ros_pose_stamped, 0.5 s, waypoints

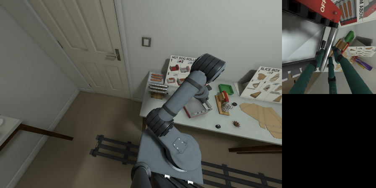R 508 -248 1000, 31 -59 -74, 94 7 34, 37. Base. Camera 9 182 1677, 53 11 -84, 20 -98 0
pose: {position: {x: 0.5085, y: -0.2484, z: 1.0000}, orientation: {x: 0.674, y: 0.646, z: -0.098, w: 0.345}}
gripper: {position: 0.0367}
base: {forward: 0.0000, left: 0.0000, turn_left: 0.000}

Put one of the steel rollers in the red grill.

pose: {position: {x: 0.5085, y: -0.2495, z: 0.9955}, orientation: {x: 0.675, y: 0.644, z: -0.100, w: 0.345}}
gripper: {position: 0.0236}
base: {forward: 0.0000, left: -0.0001, turn_left: 0.000}
